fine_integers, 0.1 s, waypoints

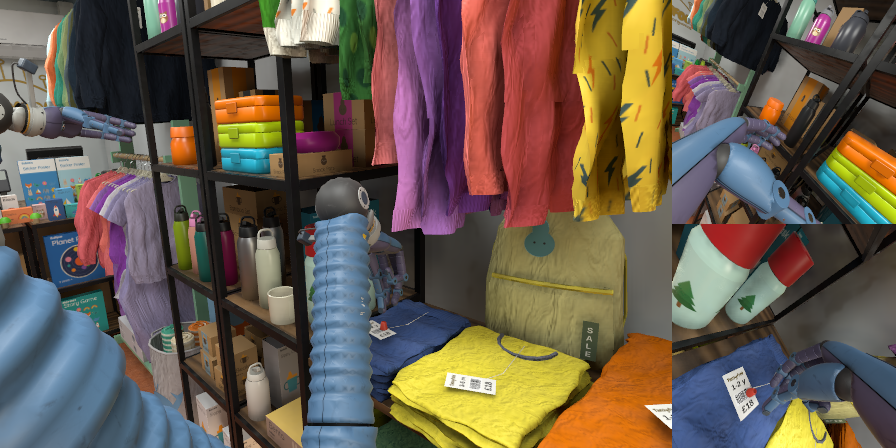R 638 -540 107, -4 -16 -99, 87 -50 4, 18, tips 15 25 144, 24 58 142, 6 58 143, -9 31 70. L 775 1 447, 35 -89 -29, -94 -35 -4, 116, tips 15 27 139, 23 -111 142, 6 -111 142, -11 -111 137. Camera -141 -516 444, 97 8 -23, 7 -100 -5
63837,-54028,10672,26160,15113,-1781,1840,1505,2460,14443,2362,5768,14226,581,5832,14263,-858,3130,7031,77532,110,44652,17155,-12299,13056,11620,1508,2677,13883,2305,-11087,14218,604,-11080,14210,-1054,-11150,13747

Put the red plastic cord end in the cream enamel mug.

64363,-53962,9172,26157,15124,-1784,3144,1505,1764,14443,2362,6457,14225,639,6504,14204,-859,3121,6954,77471,116,44699,17134,-12283,13101,11620,1505,2676,13883,2306,-11086,14218,604,-11079,14211,-1056,-11149,13747
